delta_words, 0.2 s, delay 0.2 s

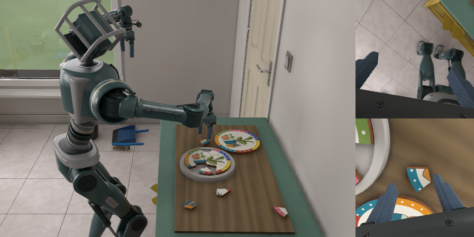R 146 959 1657, 0 100 -1, -62 1 79, 57. L -259 634 1956, 1 100 -1, 50 -1 -87, 110. Base. Camera 1033, 1 47 89, 100 -1 0

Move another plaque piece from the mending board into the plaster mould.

R left 1 down 8 away 8 tipaway 1 ccw 3 tipright 1 L right 0 B500500500
